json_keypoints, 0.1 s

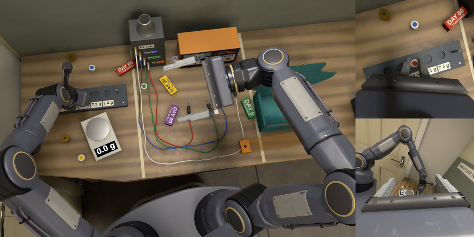R 365 -97 1231, 11 98 -17, 91 -3 42, 110. L 590 162 872, 34 -23 -91, -54 -84 1, 21. Base. Camera 109 -14 1965, 26 -9 -96, -32 -95 0
{"right": {"points": [351.5, -214.2, 1251.1, 305.9, -94.8, 1203.3, 423.5, -98.6, 1258.4]}, "left": {"points": [549.0, 189.0, 981.5, 578.6, 144.8, 872.0, 600.6, 178.9, 871.8]}, "base": [0.0, 0.0, 0.000]}

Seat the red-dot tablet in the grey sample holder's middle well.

{"right": {"points": [351.2, -214.3, 1251.2, 305.7, -94.9, 1203.3, 423.3, -98.7, 1258.6]}, "left": {"points": [549.1, 189.3, 977.3, 579.6, 146.4, 867.8, 600.0, 178.1, 867.5]}, "base": [-0.1, 0.0, 0.000]}
